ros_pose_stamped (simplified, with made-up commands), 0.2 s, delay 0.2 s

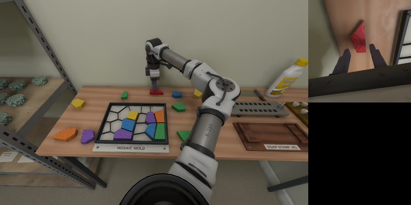R 821 127 63, 0 0 -100, -95 -30 0, 46. Base. Camera 250 16 502, 69 13 -71, 19 -98 0
pose: {position: {x: 0.8209, y: 0.1268, z: 0.0629}, orientation: {x: -0.805, y: 0.593, z: -0.001, w: 0.001}}
gripper: {position: 0.0458}
base: {forward: 0.0000, left: 0.0000, turn_left: 0.000}

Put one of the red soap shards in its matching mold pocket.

pose: {position: {x: 0.8239, y: 0.1263, z: 0.0602}, orientation: {x: -0.802, y: 0.598, z: -0.002, w: 0.002}}
base: {forward: -0.0001, left: 0.0001, turn_left: 0.000}
